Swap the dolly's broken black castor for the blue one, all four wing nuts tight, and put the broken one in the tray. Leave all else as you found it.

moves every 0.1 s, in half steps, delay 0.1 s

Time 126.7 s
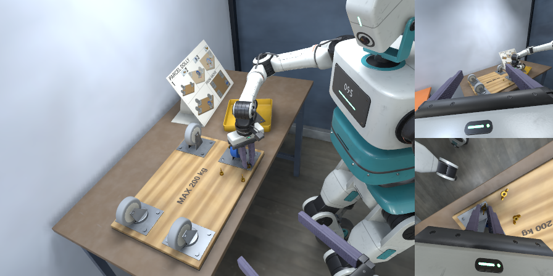C539 R509720466500600500407500464021e538650535 L510623325446507584584497554128e608649299

R500500500
hold
R500500500500500500479
hold
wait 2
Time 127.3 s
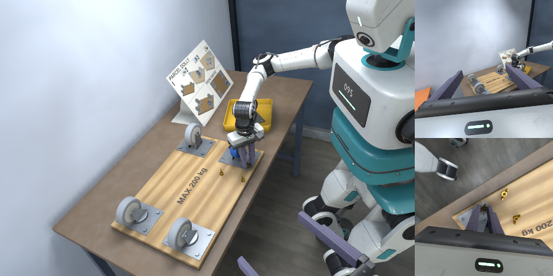C539 R509720466500600500407500464003e538650535 L510623325446507584584497554128e608649299

R502500500500504500500
R502500500500532500500
R502500500500560500500
R502500500500572500500
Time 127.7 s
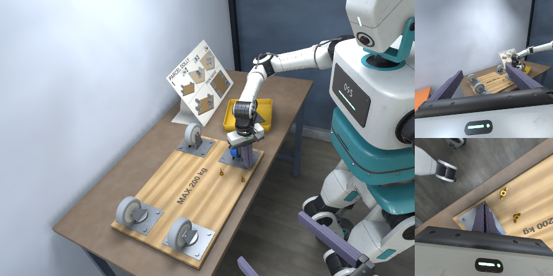C539 R509720466500600500404500473002e538651535 L510623325446507584584497554128e608649299

R502500500500574500500
R502500500500576500500
R502500500500574500500
R502500500500568498500
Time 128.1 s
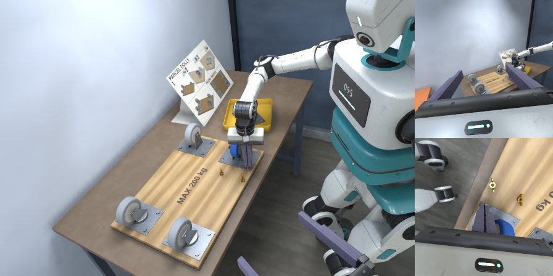C539 R509720466499600500404500528002e539653535 L510623325446507584584497554128e608649299

R502500500500558498500
R500500500500536500500e500498500
hold
hold
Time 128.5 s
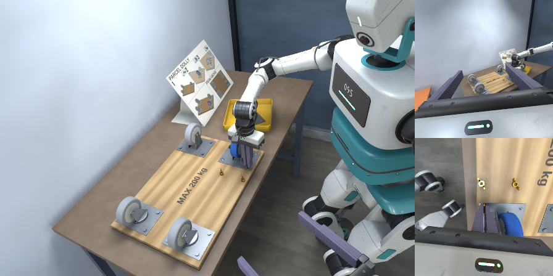C539 R509720466500600500421500561004e539654534 L510623325446507584584497554128e608648299

hold
R500500500500506500511
hold
hold
hold
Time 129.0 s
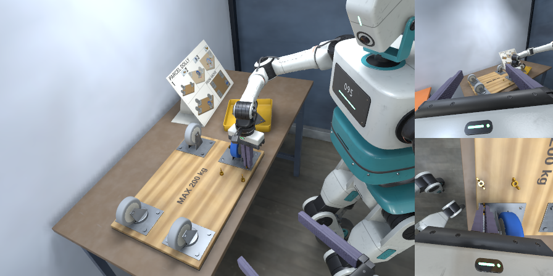C539 R509720466500600500422500562013e539654534 L510623325446507584584497554128e608649299

hold
hold
R500492500
R502476500
